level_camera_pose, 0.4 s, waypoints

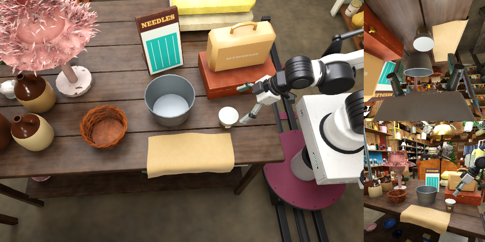R 209 874 501, -52 85 5, -1 5 -100, 112. Camera 1041, -1 89 45, 100 1 0
R552719375448585505499505400112

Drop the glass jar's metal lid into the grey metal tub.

R542744377447585504494500400112
